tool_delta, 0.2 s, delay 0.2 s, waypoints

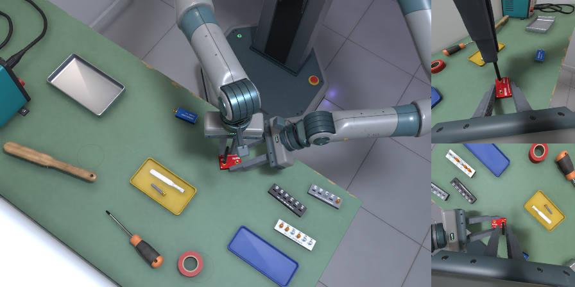R 93 1034 429, 0 100 1, -100 0 0, 18. L 119 1137 441, -75 65 -9, -12 0 99, 41. Camera 1156, 6 92 39, 100 -6 0

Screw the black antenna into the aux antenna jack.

R500499501500500501493 L500500500500499501490
